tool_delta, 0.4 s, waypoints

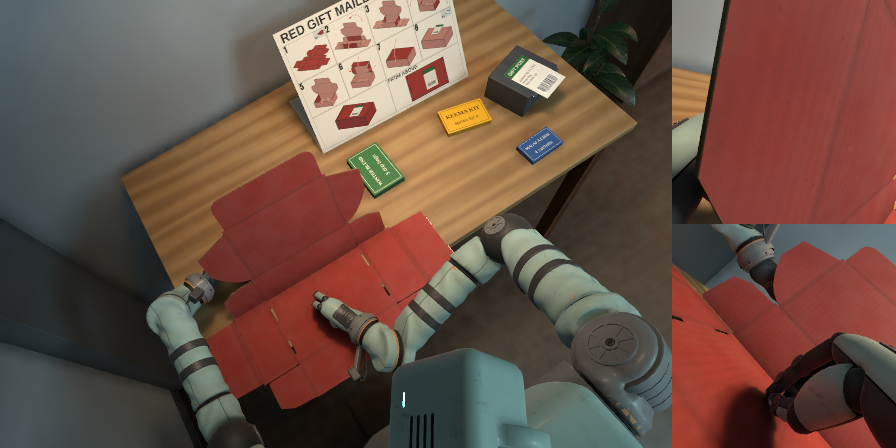R -154 1021 287, -45 80 39, -61 -59 53, 0, tips 14 41 101, 18 49 106, 4 47 105. L -284 947 384, 93 30 21, 22 0 -98, 42, tips 11 -13 104, 18 -68 105, 3 -67 105. Base. Camera 1811, -11 90 42, 99 12 0

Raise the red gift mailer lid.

R500496507501500500525t498467506i500498500m500500500 L519542508503500509504t504504501i500501500m500499500 B500500500
